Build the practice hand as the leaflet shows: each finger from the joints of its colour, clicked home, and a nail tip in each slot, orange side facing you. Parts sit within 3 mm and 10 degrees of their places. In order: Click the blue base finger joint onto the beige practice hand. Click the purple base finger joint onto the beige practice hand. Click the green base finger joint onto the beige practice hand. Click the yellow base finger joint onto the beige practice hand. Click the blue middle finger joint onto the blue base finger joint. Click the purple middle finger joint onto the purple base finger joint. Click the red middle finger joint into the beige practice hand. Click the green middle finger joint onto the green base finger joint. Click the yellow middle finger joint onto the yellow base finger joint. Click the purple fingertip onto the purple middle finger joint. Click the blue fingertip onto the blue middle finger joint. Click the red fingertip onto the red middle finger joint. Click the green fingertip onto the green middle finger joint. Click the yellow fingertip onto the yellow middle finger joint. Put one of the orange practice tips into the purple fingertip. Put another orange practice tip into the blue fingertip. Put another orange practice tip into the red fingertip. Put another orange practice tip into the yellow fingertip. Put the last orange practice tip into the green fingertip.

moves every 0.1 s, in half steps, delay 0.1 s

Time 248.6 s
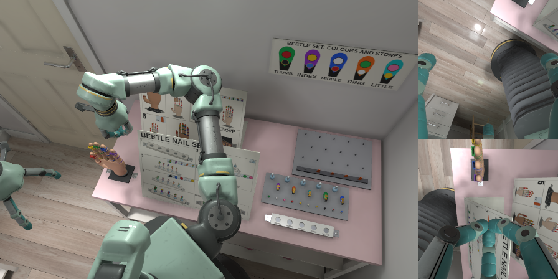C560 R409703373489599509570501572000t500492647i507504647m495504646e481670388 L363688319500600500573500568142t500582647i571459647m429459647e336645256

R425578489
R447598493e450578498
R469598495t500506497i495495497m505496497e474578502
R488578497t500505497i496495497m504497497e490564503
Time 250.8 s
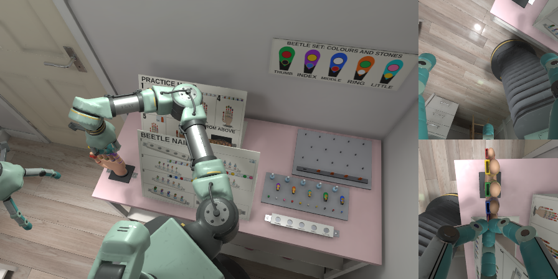C560 R395727372490599503571505570000t500492647i507504647m495504646e466688387 L364688319500600500573500568142t500582647i571459647m429459647e336645256

R502504498
R502502498
hold
hold
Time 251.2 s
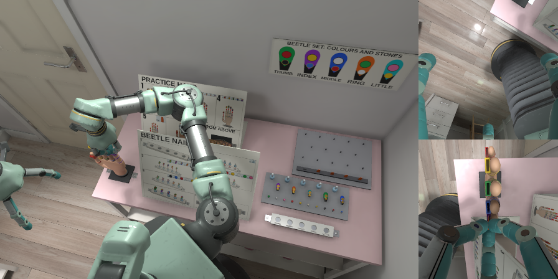C560 R396728372490599503571505570000t500492647i507504647m495504646e467689387 L364688319500600500573500568142t500582647i571459647m429459647e336645256

hold
Rt500503499i498498499m502499499
Rt500499500i499500500m501500500
Rt500498500i501501500m499501500
Rt500497500i502501500m497502500
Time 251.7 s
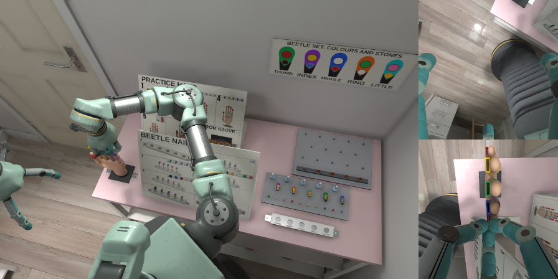C560 R396728372490599503571505570000t500491647i508504647m495504646e467689387 L364688319500600500573500568142t500582647i571459647m429459647e336645256

Rt500497500i504502500m496502500
Rt500493500i506504500m493504501
Rt500495500m493503501
hold
